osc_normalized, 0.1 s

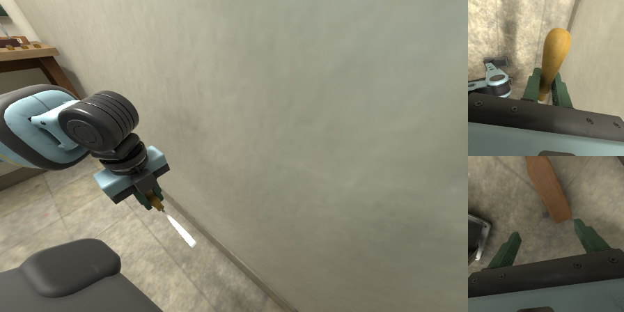R 232 -295 173, -1 1 -100, 65 -76 -1, 90. L 396 309 634, 0 0 -100, 98 -19 0, 19. Base. Head 29 41. Camera 304 40 955, 66 36 -66, 48 -88 0

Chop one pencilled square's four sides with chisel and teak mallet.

[0.052, 0.021, -0.082, 0.001, 0.000, 0.069, -0.62, 0.000, 0.000, 0.000, 0.000, 0.000, 0.000, 1.00, 0.000, 0.000, 0.000, 0.000, 0.000]
